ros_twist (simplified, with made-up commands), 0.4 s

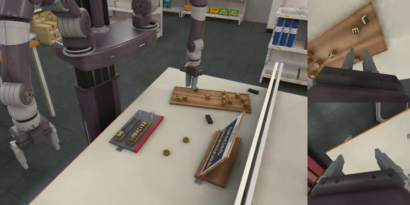R 294 -521 173, -1 1 -100, 0 100 1, 94. L 288 278 63, -1 -1 -100, -99 15 1, 29. Base. Camera 945 -686 751, -57 59 -57, 73 69 -2

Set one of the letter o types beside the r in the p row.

right_twist: {linear: {x: 0.001, y: 0.002, z: 0.000}, angular: {x: 0.00, y: 0.00, z: 0.00}}
right_gripper: {position: 0.094}
left_twist: {linear: {x: 0.004, y: 0.076, z: -0.024}, angular: {x: -0.01, y: -0.01, z: -0.08}}
left_gripper: {position: 0.029}
cmd_vel: {linear: {x: 0.000, y: 0.000}, angular: {z: 0.000}}
